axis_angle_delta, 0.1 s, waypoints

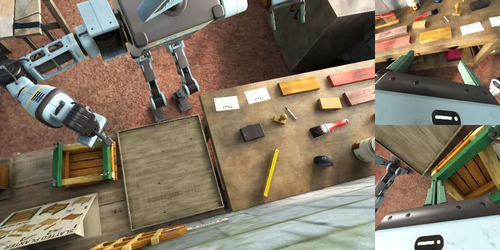R 390 -420 133, 0 1 -100, 67 -74 0, 2. L 254 520 183, 81 -11 -58, -39 -84 -39, 110. Base. Camera 730 -250 964, -28 17 -94, 44 90 3

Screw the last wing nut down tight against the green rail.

right position: 0.0 -0.1 0.0; rotation: -0.03 0.01 -1.00 39.9; gripper: 0.0
left position: 0.0 0.0 0.0
base: 0.0 0.0 0.0
